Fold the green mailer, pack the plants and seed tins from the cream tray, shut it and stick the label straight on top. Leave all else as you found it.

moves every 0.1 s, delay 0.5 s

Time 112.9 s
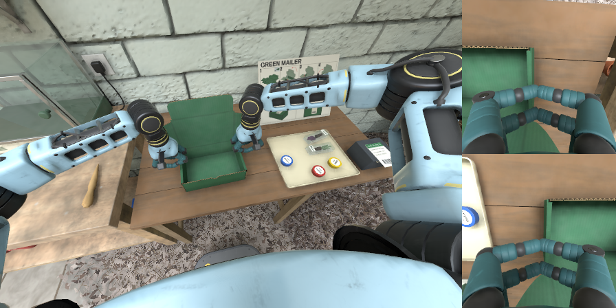C554 R521616341499600501403500476000t519496607i519506609m481505608r481496606e585536309 L443616321501600501403501476000t519503606i519494608m481494609r481504606e390561268 E488554

Rt500497501i500500499m500501499r500497501 Lt500501500i500502497m500502497r500500499
Ri500501499m500502499r500497501 Lt500503501i500500499m500500499r500502501
Rt500493508i500507508m500507508r500492509 Li500500499m500500499r500502501
Rt500475521i500525520m500525521r500475522 Li500500499
Rt500453524i500547524m500547524r500453525
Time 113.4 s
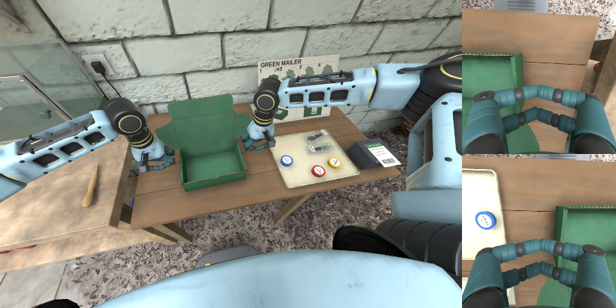C554 R525614340500600500403500476000t519495607i519506609m481506609r481495606e590536306 L440614319501600500403501476000t519504607i519494609m481494609r481504606e387559264 E488554

Rt500449516i500551517m500551517r500449518
Rt500460504i500538506m500538506r500462506 Li500501499
Rt500480498 Lt500499500
Ri500511497m500511497r500489497 Li500502499
Rt500499499m500506498 Lr500499500
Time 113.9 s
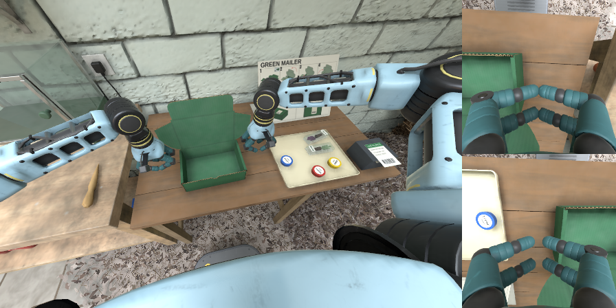C554 R525614340500600500403500476037t519472628i519525626m481525626r481475626e590536306 L440614319500600500403500476000t519507608i519492609m481493609r481506607e387559264 E488554

Rr500496499
Lt500503505i500497506m500496507r500505508
Rt500501500i500501500 Lt500521520i500477520m500477520r500524521
Ri500499500 Lt500545525i500454524m500454524r500547525
Ri500499500 Lt500555518i500449518m500449517r500551518
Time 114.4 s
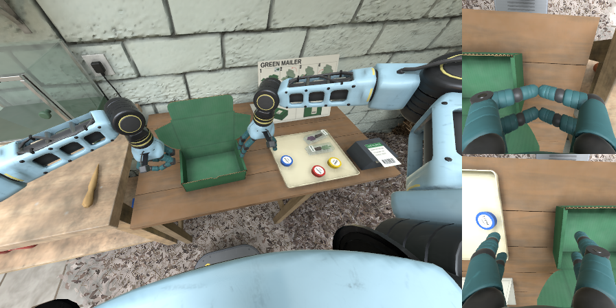C554 R525614340500600500403500476112t519433631i519565631m481565631r481434631e590536306 L440614319500600500403500476000t519506608i519492609m481493609r481506607e387559264 E488554

Lt500541505r500539506
Lt500520498i500480499
Lt500508497i500488497m500488497r500512497
Lt500503499m500494498
B500499500
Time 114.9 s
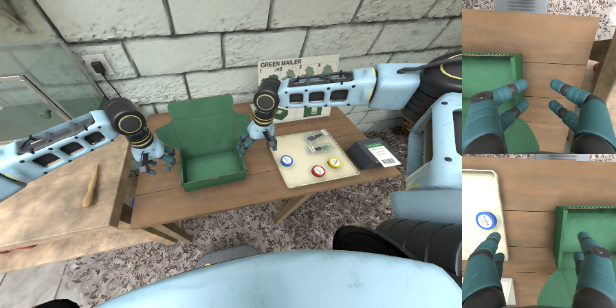C554 R525614340500600500403500476112t519434631i519566631m481566631r481433631e590536306 L440614319500600500403500476086t518553634i519451634m481451634r481549634e387559264 E488554

B500491500
Lr500501500 B500477500
B500465500
B500464500
B500473500
